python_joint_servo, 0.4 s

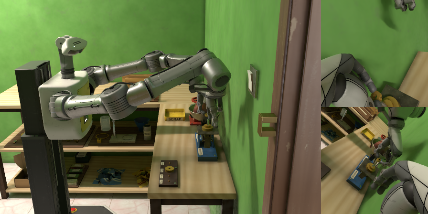R joints 92 64 -62 57 127 -95 -69, 715 -375 1087, 11 0 -99, 2 100 0, 69, tips 12 8 134, 26 93 136, 7 93 136, -11 43 71. L joints 102 25 -73 60 -97 62 -151, 716 -139 1017, 3 -2 -100, -86 51 -3, 7, tips 17 -34 122, 19 -67 124, 7 -48 71, -11 -45 64. Torso joints 590. Base. Camera 568 -1561 1556, -4 94 -33, 100 4 -3
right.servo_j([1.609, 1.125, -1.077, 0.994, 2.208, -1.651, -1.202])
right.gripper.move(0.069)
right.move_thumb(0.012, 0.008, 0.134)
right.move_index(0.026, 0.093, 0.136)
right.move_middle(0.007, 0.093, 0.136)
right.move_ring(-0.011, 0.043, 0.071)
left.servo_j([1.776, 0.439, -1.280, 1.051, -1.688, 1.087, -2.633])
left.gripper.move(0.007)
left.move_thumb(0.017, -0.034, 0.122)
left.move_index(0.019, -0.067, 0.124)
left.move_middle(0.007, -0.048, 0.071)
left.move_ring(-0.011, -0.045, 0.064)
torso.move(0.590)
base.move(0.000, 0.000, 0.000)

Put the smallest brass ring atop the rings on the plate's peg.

right.gripper.move(0.070)
left.servo_j([1.770, 0.444, -1.281, 1.047, -1.688, 1.082, -2.644])
left.gripper.move(0.000)
left.move_thumb(0.017, -0.038, 0.121)
left.move_index(0.019, -0.063, 0.122)
left.move_middle(0.007, -0.048, 0.072)
